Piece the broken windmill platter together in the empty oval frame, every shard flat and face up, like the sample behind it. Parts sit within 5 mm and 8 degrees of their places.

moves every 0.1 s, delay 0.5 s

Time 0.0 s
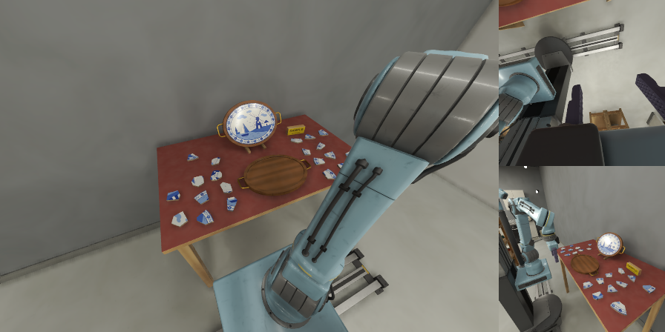C544 R605589348500600499592500539072e547520294

hold
R502501504498505499500
R506503510495512498500
R509507516491520498500
R512510521488527498500
R512513524486530499500
R512515524485532501500
R511515523485531502500
R511516523485531504500
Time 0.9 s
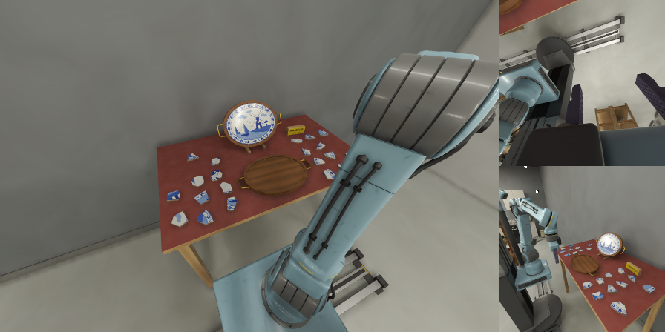C544 R606590351502600494596500527072e548520297

R510517523487531506500
R509517523488532507500
R508518523488532509500
R507519523489531511500
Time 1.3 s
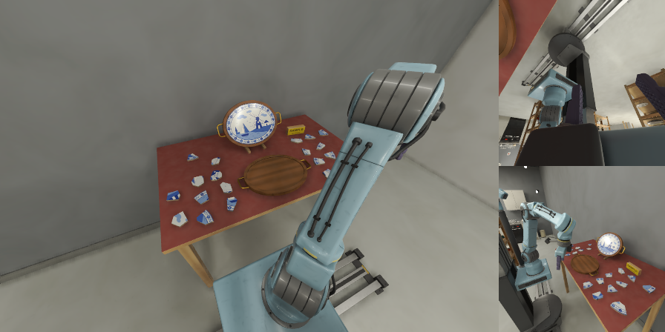C544 R612595361494596473598500480072e557528315

R507520521491530512500
R506520521493530512500e538539506
R505517517495525511500e534530498
R503512511498518509500e524519495
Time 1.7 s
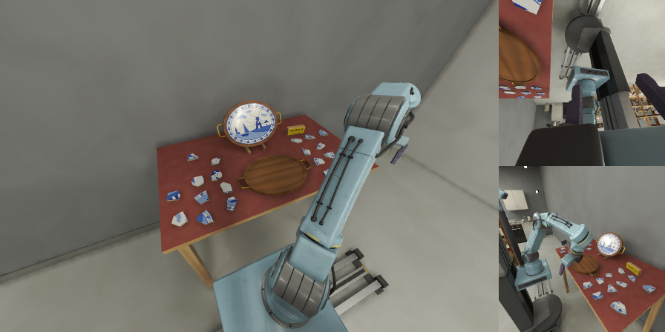C544 R616602372470588463577499436072e570544334

R501506506499510505500e513509496
R500502503500504502500e505503498
R500500501
hold
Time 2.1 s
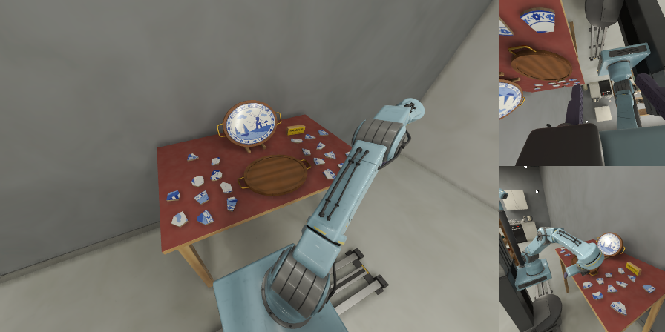C544 R619611381441576473541499409072e586563342

R500500499500500500500
R496500504501496497500
R490499512502489493500e491497506
R482498522505481490500
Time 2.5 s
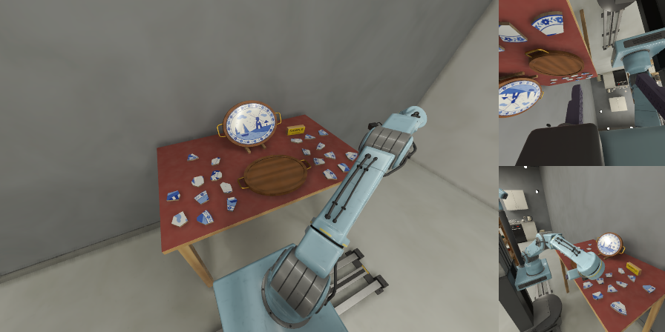C544 R620614384433572480529500404072e593568341

R477498530508475486500
R472498536510471484500
R472498536512470485500
R474499536514471487500
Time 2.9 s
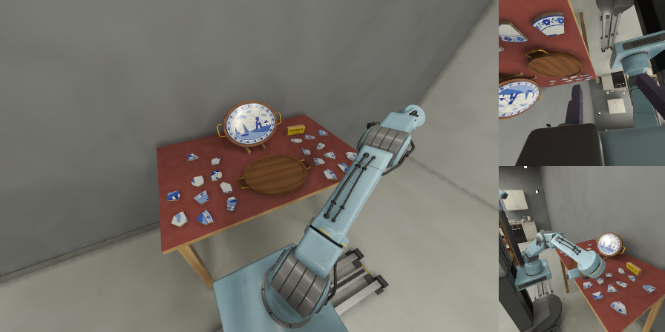C544 R618614385436574478533500406072e592568341

R472499539515471489500
R471499539516471490500
R471499539517471492500
R471498538518471494500
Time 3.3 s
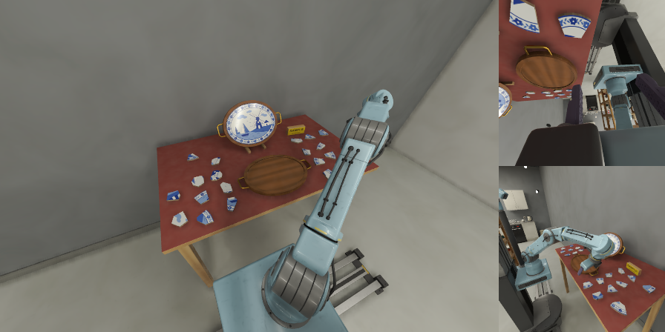C544 R609613398464588468567500426072e581565348

R471499540519470496500
R470498539519471499500
R468499540519471501500
R469499538519472503500
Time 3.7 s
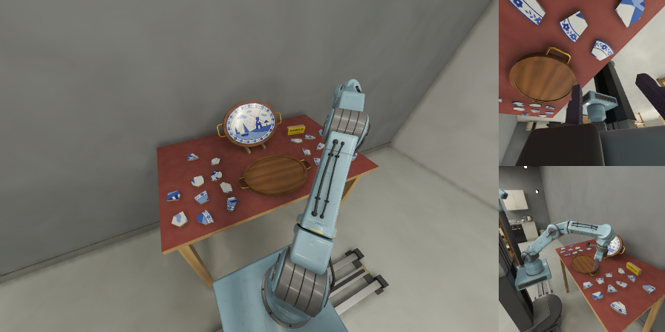C544 R596613415492598480593500463072e567560352

R470498537518472505500
R477499529514477505500
R482500522510483505500
R490499512506491503500
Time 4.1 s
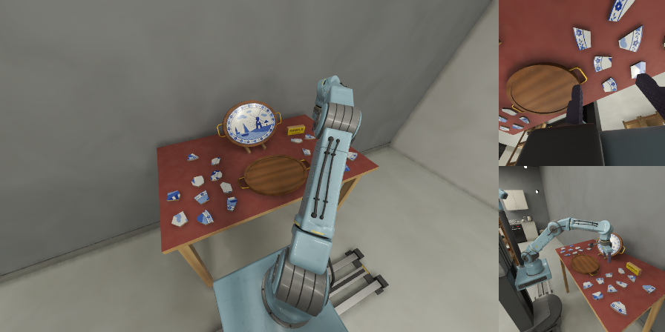C544 R583612433500600506600500507072e560557352

R497500504
hold
hold
R499500498499500500500
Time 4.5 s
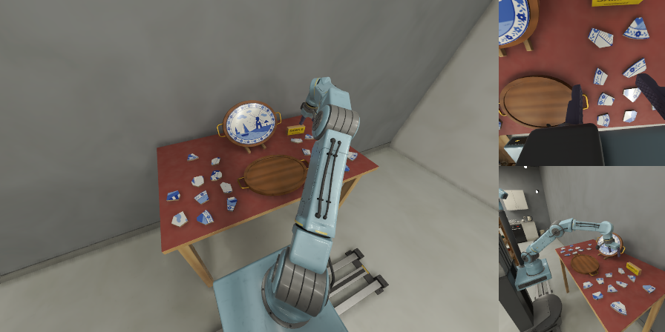C544 R571612448487596526590500544072e561560354

R491497488496502498500
R482494476492504496500
R472492462488505494500
R465493453484506492500
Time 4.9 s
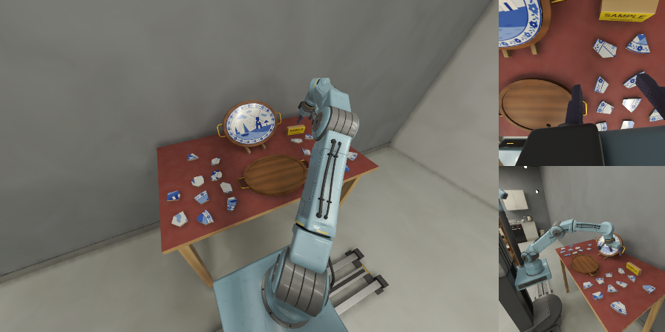C544 R569611450484594529587499549072e562561355

R460493448482507492500
R459494447482508492500
R461495446482508493500
R460495446481507493500
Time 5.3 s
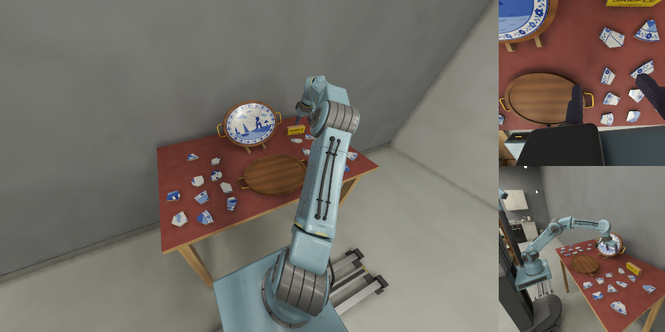C544 R564610443489597522589500545072e558556352

R460496447481507494500
R459496448481508495500
R460495448481508495500
R459495447480507496500
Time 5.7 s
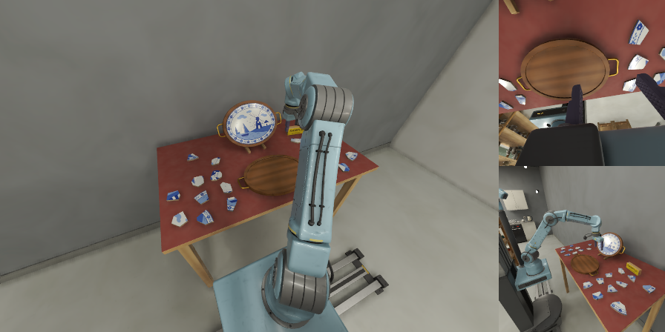C544 R547607420501600497594500535072e545543343

R458495446480507496500
R459496447480507497500
R460496450481507498500
R463496455483507498500
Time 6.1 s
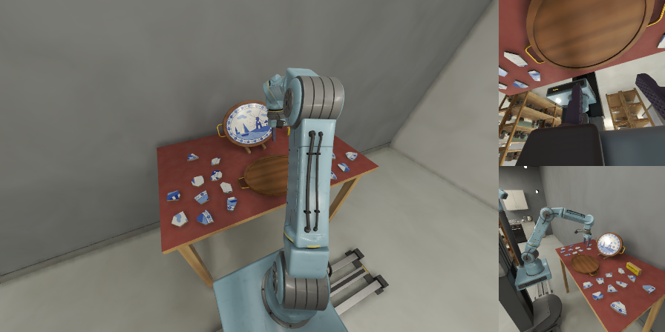C544 R529605397507595470597500524072e534536335

R470497464486505499500
R480498477490503500500
R490499488494502500500
hold
